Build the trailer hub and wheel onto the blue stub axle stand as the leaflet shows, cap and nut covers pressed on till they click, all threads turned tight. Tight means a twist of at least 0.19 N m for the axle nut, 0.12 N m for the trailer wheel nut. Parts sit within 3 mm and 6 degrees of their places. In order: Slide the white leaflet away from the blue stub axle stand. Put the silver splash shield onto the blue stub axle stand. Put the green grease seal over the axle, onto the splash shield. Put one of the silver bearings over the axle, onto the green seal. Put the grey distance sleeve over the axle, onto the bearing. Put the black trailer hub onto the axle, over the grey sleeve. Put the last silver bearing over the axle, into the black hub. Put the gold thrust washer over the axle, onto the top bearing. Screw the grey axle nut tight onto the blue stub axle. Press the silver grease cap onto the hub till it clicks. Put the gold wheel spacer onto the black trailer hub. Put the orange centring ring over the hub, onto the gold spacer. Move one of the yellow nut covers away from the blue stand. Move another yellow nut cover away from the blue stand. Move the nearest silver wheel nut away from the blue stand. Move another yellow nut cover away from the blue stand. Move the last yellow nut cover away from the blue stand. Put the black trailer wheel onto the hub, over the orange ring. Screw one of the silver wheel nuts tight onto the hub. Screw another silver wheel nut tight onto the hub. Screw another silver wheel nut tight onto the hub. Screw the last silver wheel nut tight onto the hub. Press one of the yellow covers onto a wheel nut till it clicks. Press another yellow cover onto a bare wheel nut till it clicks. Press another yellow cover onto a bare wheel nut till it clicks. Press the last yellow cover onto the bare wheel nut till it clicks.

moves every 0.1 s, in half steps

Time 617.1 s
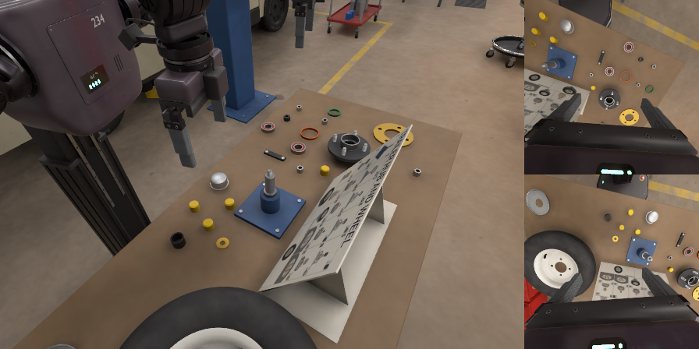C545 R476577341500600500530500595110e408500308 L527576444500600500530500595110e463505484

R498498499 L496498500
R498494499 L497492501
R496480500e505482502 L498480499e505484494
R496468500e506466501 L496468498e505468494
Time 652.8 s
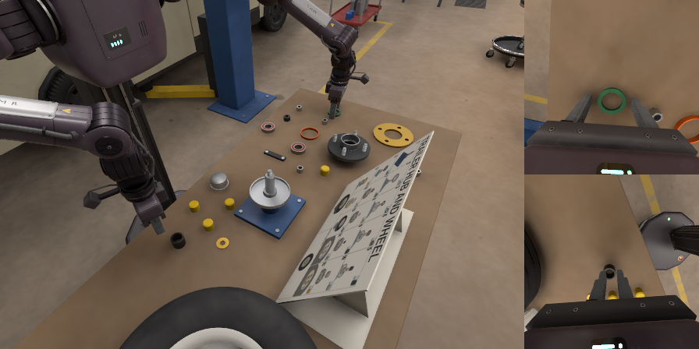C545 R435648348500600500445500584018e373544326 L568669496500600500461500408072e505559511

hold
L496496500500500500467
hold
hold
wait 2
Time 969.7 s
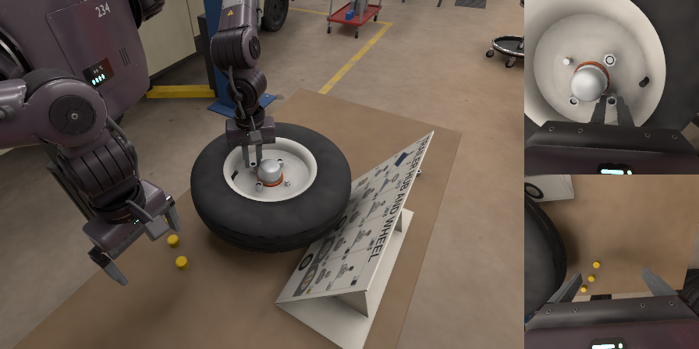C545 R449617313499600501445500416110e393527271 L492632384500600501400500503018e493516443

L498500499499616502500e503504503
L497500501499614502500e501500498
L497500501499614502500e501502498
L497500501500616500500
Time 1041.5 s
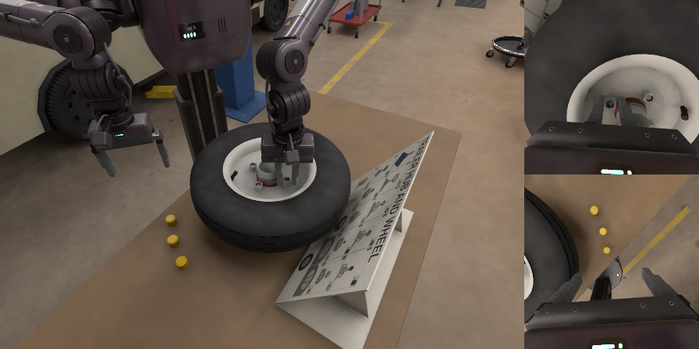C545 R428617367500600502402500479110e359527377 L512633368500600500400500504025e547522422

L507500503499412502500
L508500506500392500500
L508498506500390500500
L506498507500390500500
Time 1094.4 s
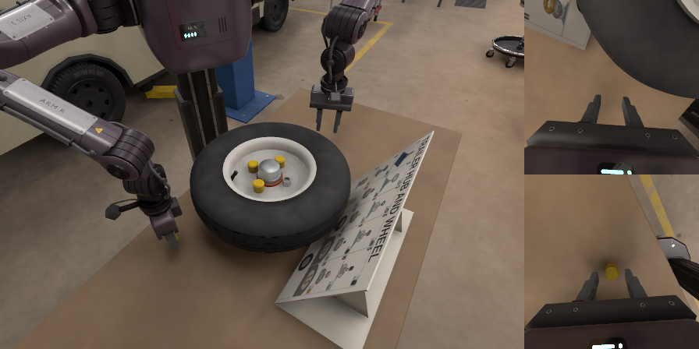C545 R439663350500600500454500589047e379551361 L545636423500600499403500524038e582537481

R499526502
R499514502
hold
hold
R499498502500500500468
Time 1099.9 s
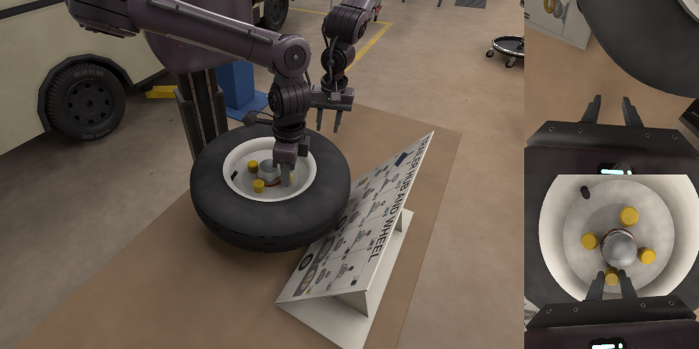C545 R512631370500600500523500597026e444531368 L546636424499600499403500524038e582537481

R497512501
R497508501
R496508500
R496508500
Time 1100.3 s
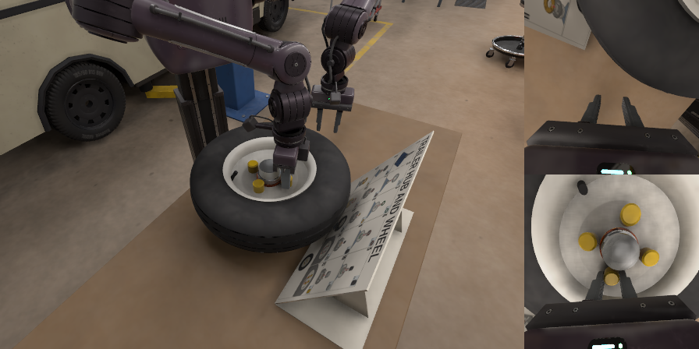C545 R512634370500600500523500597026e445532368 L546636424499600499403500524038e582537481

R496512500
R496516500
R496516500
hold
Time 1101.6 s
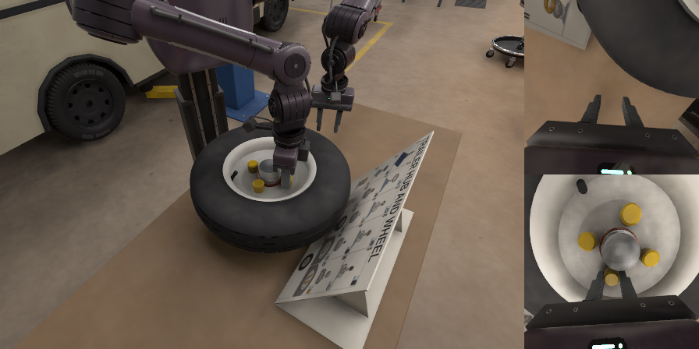C545 R513634370500600500523500597026e444533367 L546636424499600499403500524038e582537481

hold
hold
R497496503
hold
hold
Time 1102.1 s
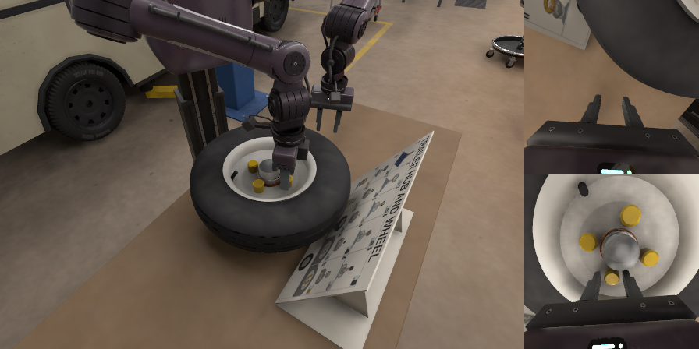C545 R512633370500600500523500597038e444532368 L545636424500600499403500524038e582537481

hold
hold
hold
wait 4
R497476501 L503480508500500500510
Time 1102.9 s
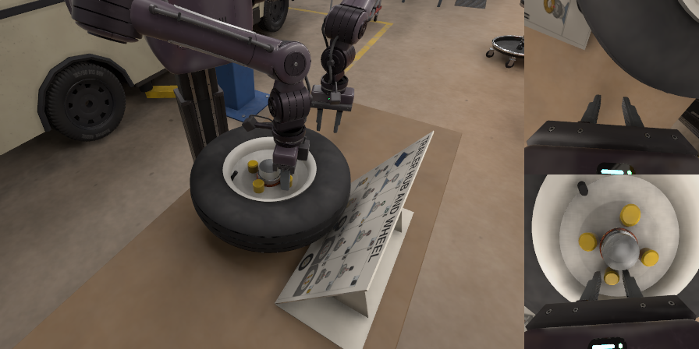C545 R512633370500600500523500597038e444532368 L546636424499600499403500524038e582537481

R497450503 L509460515500500500522
R497428503 L513446519
R492420503500500500513e490456508 L514444522500500500534
R474420504e474452504 L515444520
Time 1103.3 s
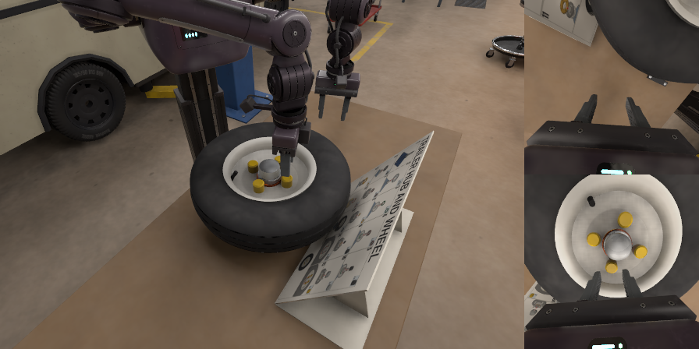C545 R512620370500600500523500597038e441525368 L549625427499600499403499524059e581537491

R454426504500500500533e457452498 L514444517501500498521
R437434503e443444501 L510450516e494486524
R429442503500500500522e436448500 L507460514e492474518
R438458505e448468499 L505478509e494480508
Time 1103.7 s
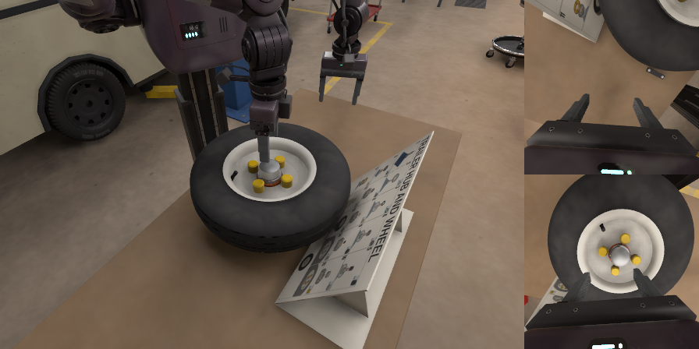C545 R500605371500600499523501597080e428513368 L552615431500600499403500524080e579535498

R460474506
R481488503
hold
hold
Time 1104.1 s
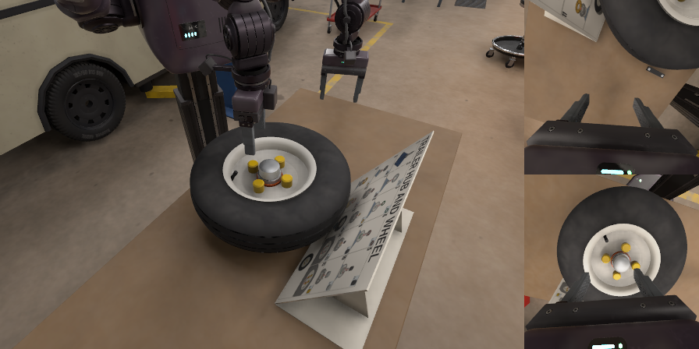C545 R495602371500600499523501597080e423511367 L552614431500600499403500524080e579534498

hold
R495498502 L495496502500500500500
hold
R496498500
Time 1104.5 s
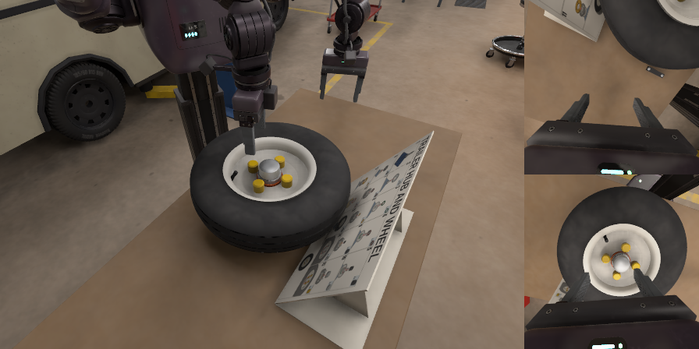C545 R495601371500600499523501597080e423511367 L552614431500600499403500524080e579534498

hold
hold
hold
hold
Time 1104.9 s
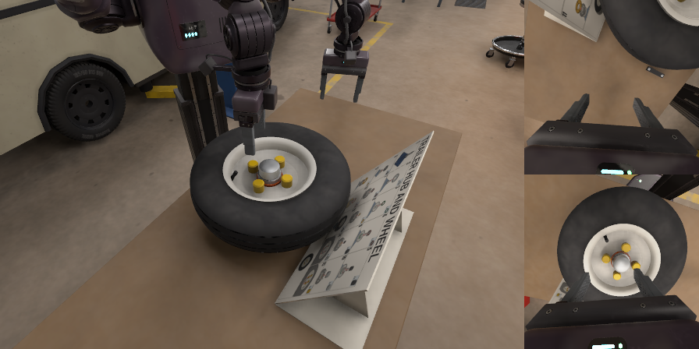C545 R495601371500600499523501597080e423511367 L552614431499600499403500524080e579534498

hold
hold
hold
hold
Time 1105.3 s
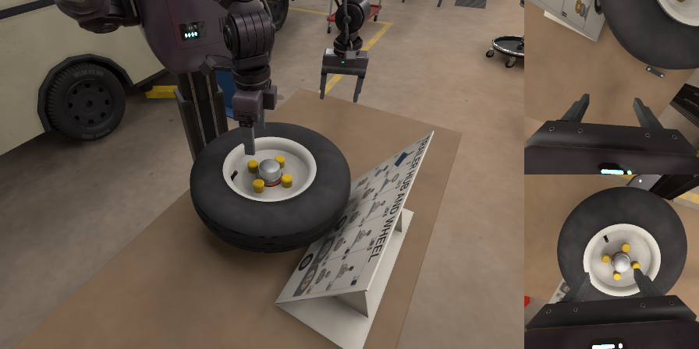C545 R495601371500600499523501597080e423511367 L552614431499600499403500524080e579534498

hold
hold
hold
hold
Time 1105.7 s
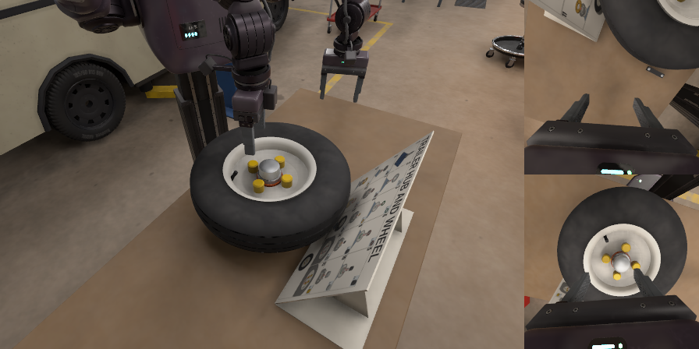C545 R495601371500600499523501597080e423511367 L552614431499600499403500524080e579534498

done
